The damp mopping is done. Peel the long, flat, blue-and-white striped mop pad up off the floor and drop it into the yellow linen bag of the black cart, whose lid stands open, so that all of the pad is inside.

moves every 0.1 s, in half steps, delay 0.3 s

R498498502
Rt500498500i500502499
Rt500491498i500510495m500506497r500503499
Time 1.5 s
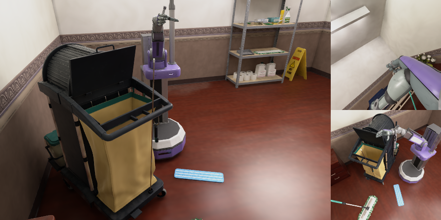C528 R511537626576506436439474425093t515490622i521603619m504605623r487605619l472601598e488560698

Rt499483493i500519489m500511493r500507496l499506496
Rt500478487i500522484m500518488r500519488l498513490
Rt500482485i500519483m500517486r500520485l497519482
Rt500490490i500509490r500516487l497516482
Rt500496495m500509492r500507493
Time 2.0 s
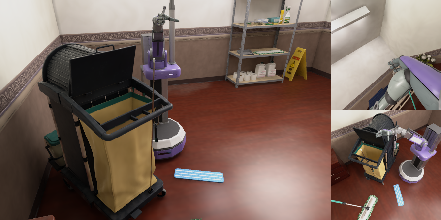C528 R511537626576506436439474425093t514474616i521622609m504617616r487614615l471608594e488560698

Rt500499498r500505495
hold
R498504500
R498516500e500518500
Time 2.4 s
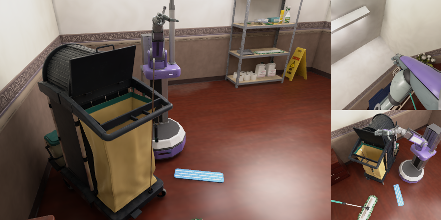C528 R511537626576506436439474425093t515463606i521631599m504631604r487630602l468624577e488560698

R498532502e500534500
R498546502e500548500
R500556502e502556502
R500560500e500560500
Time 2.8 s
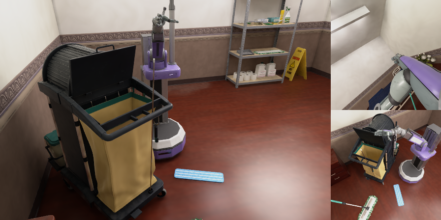C528 R511540626576506436439474425093t515463605i521631599m504632603r487632600l468624577e488564698

R498554500e500554500
R498544500e500546500
R498544502e500546500
R498544502e500546500
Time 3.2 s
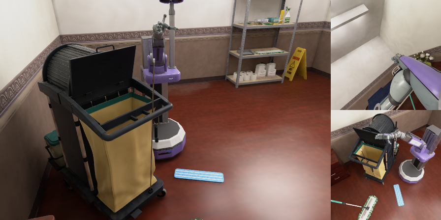C528 R511552625576506436439474425093t515463605i521631599m504632603r487632600l468624577e488575698

R498536502e498538500
R498520502e498522500
hold
Re500502500
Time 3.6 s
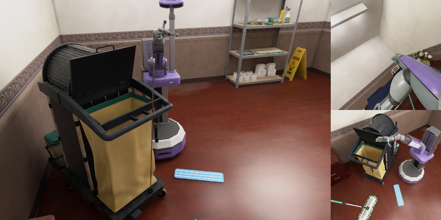C528 R511561626576506436439474425093t515463605i521631599m504632603r487632600l468624577e488584698

hold
hold
hold
R516510507498498508500
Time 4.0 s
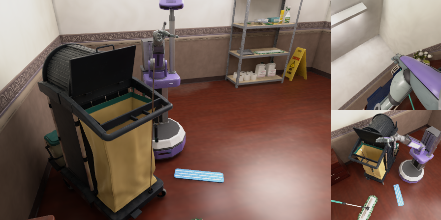C528 R511562626576506436439474425093t515463605i521631599m504632603r487632600l468624577e488585698

R533524514497494518500
R555542521495490528500
R565554525494488534500
R569560528494486536500
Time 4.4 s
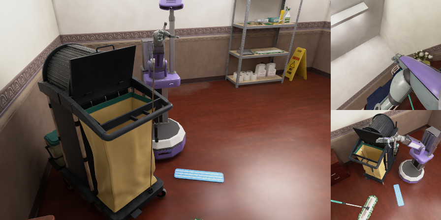C528 R515564627577509437442470425093t515463605i521631599m504632603r487632600l468624577e489586699

R569564528494484538500
R567568525492484538500
R565570523492482536500
R561572523494482534500
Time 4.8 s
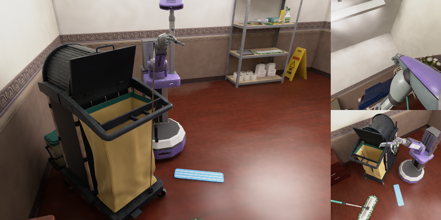C528 R528576632578526443458454422093t515463605i521631599m504632603r487632600l468624577e496594702

R559574523494480536500
R557578521492480536500
R555578519492478534500
R553582519492476532500
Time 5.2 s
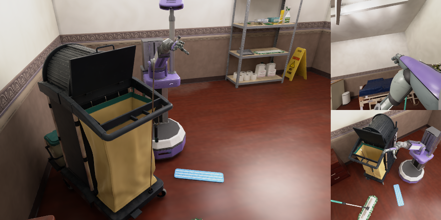C528 R542592637576543450481442421093t515463605i521631599m504632603r487632600l468624577e502602703

R551582519490476532500
R547584518490476530500
R545586518490474530500
R543588518488472529500
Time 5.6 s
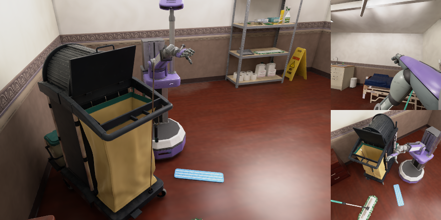C528 R553609641571557459507435424093t515463605i521631599m504632603r487632600l468624577e506612702

R541590516489472527500
R537590516487470525500
R535590516487470523500
R531592516485470523500
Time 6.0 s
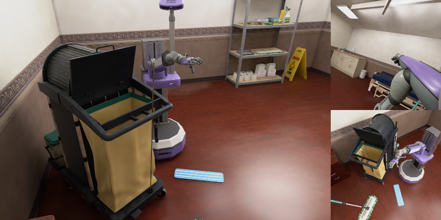C528 R562628644565568466534434433093t515463605i521631599m504632603r487632600l468624577e510622700

R529594515483470521500
R527596513483468519500
R523596513481468519500
R517594513481470517500
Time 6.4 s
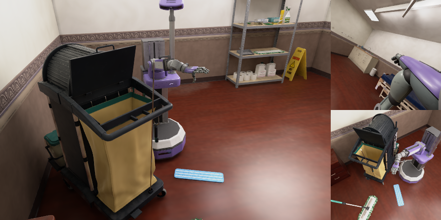C528 R569647647560574472557435449093t515463605i521631599m504632603r487632600l468624577e513634696

R515596513479470517500
R511596513479470515500
R509598512479468515500
R505598514479470515500
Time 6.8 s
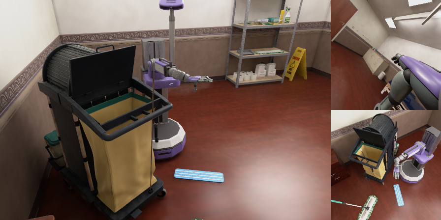C528 R574667650557578474573437472093t515463605i521631599m504632603r487632600l468624577e515648691

R503600516477470515500
R501598518477470515500
R497594518479470515500
R495594520479468517500
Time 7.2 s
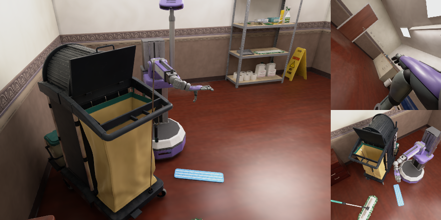C528 R576688653554579473582443499093t515463605i521631599m504632603r487632600l468624577e516662687

R491594524479468517500
R489592523481468517500
R487592525483468517500
R485590525483468517500
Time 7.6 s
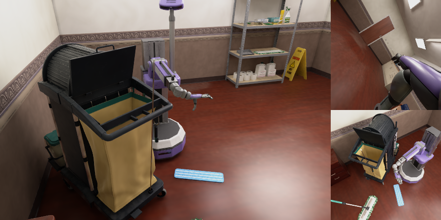C528 R575708657552581472585454525093t515463605i521631599m504632603r487632600l468624577e517675683

R481590529483468517500
R477588529485468517500
R475588529487466517500
R473586529489464517500
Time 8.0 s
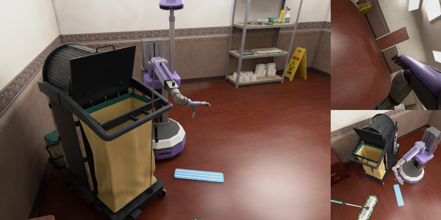C528 R572727662548583473581469549093t515463605i521631599m504632603r487632600l468624577e518686682

R470584531489464517500
R466582530491466518500
R464582532491466518500
R460582532493464518500
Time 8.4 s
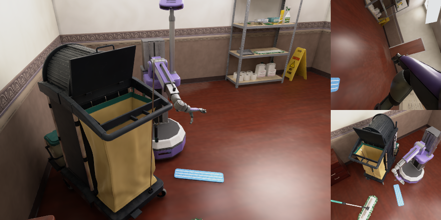C528 R567745668545586477569483570093t515463605i521631599m504632603r487632600l468624577e519697680

R458582530495464518500
R454580530497464518500
R452580530497464520500
R448584529499464520500
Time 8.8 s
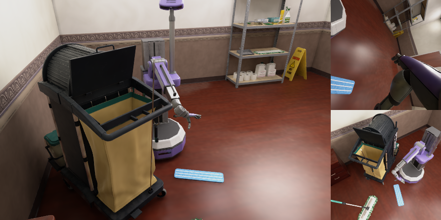C528 R559763675540590482551494586093t515463605i521631599m504632603r487632600l468624577e520707680

R449586527501466520500
R453584524501470516500
R461576518501476514500
R475560511501486510500
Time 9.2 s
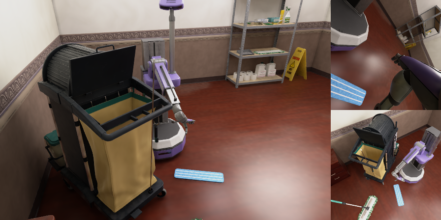C528 R549780681531594490528501596093t515463605i521631599m504632603r487632600l468624577e521720679

R488544505500492506500
R496524504
R498508502
hold
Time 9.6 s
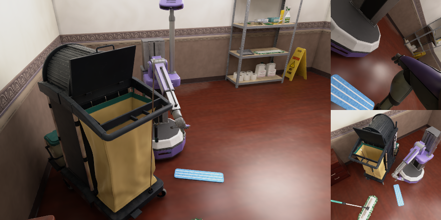C528 R543793684526596494516502599093t515463605i521631599m504632603r487632600l468624577e522730679

hold
hold
hold
R498496500
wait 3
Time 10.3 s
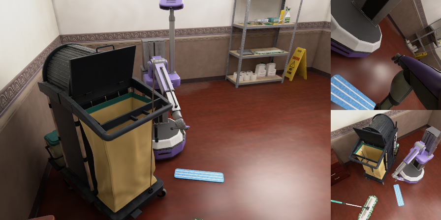C528 R543794684525597494516502599093t515463605i521631599m504632603r487632600l468624577e522731679

R500500500
R500504500e502506500
R498512502
R498518502e500522500
R498526500e498526498
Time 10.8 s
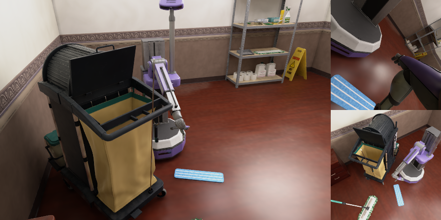C528 R543795684525597494516502599093t515463605i521631599m504632603r487632600l468624577e522731679

R500532500e500536498
R500536500e500538500
R500544500e500546498
R500550500e500552498
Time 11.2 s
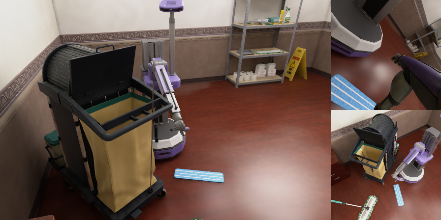C528 R543800684525597494516502599093t515463605i521631599m504632603r487632600l468624577e521737679

R498556500e500558498
R498562500e500562498
R498558500e500558498
R500548502e500550500
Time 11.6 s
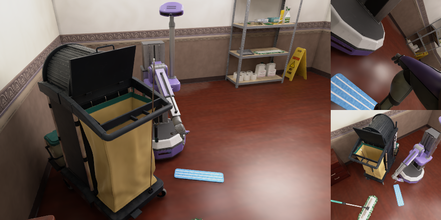C528 R543810684525597494516502599093t515463605i521631599m504632603r487632600l468624577e522747679

R500546502e500548500
R500546502e500548500
R500546500e500548498
R500546500e500548498
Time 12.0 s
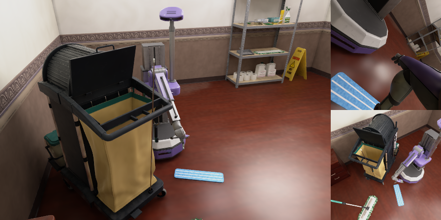C528 R543822684525597494516502599093t515463605i521631599m504632603r487632600l468624577e522758679

R498546500e500548498
R498548500e500550498
R500548500e500550498
R500548500e500550498
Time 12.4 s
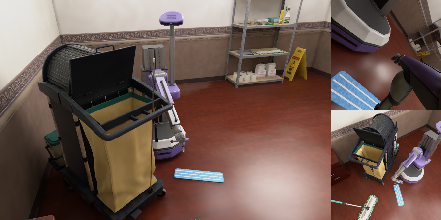C528 R543831684525597494516502599093t515463605i521631599m504632603r487632600l468624577e522768679

R500548502e500550500
R498548500e500550500
R500546500e500548498
R500546500e500548498
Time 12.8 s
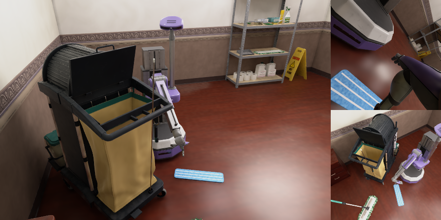C528 R543841684525597494516502599093t515463605i521631599m504632603r487632600l468624577e522778679

R500548502e500550500
R498548500e500550498
R500548500e500550498
R500548500e500550498
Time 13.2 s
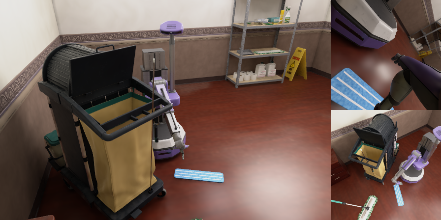C528 R543851684525597494516502599093t515463605i521631599m504632603r487632600l468624577e522788679

R500548500e500550498
R498546500e500548498
R500548500e500550498
R500546500e500548500
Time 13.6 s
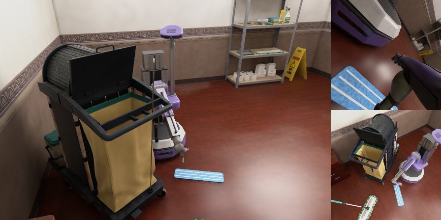C528 R543862684525597494516502599093t515463605i521631599m504632603r487632600l468624577e522798679

R500548500e500550498
R500546500e500548500
R500548500e500550500
R500548500e500550500
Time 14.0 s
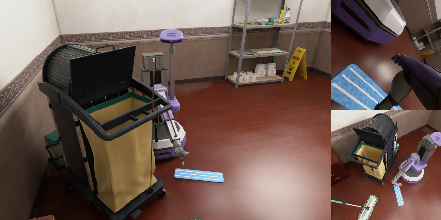C528 R543871684525597494516502599093t515463605i521631599m504632603r487632600l468624577e522808679

R500546502e500548500
R500548502e500550500
R500548500e500550498
R498544500e500546498
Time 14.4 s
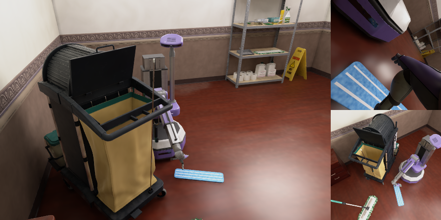C528 R543881684525597494516502599093t515463605i521631599m504632603r487632600l468624577e522818679

R498536500e500540498
R500528500e500530500
R500522500e500524500
R500516500
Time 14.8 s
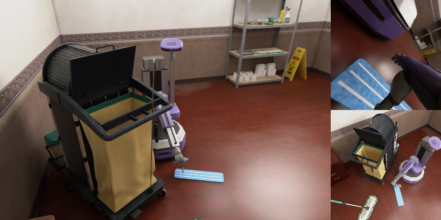C528 R542890684525597494516502599093t515463605i521631599m504632603r487632600l468624577e521827679

R500510500
hold
hold
hold
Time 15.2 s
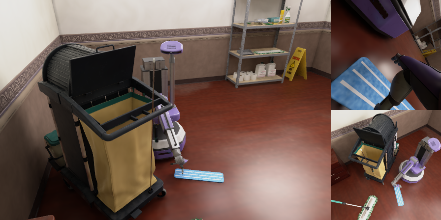C528 R542894684525597494516502599093t515463605i521631599m504632603r487632600l468624577e522831679

R500522492
R501544486
R501562484502498500500
R501566488
R500560492
